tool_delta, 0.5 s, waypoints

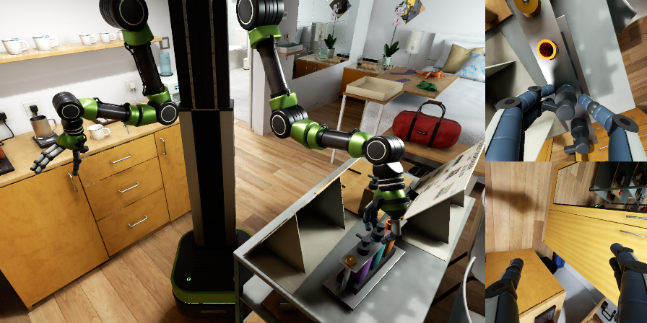R -645 546 822, -45 77 -46, -29 -61 -74, 126, tips 0 -75 146, 12 74 147, -12 74 147. L 374 582 563, -1 100 1, 24 2 -97, 35, tips 0 27 145, 12 -26 147, -12 -25 147. Base. Camera 744, 0 53 85, 100 0 0

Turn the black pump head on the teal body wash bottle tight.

R500500500i500500500m500500500 L501502498498501489497t500498500i500504500m500504500 B500500500
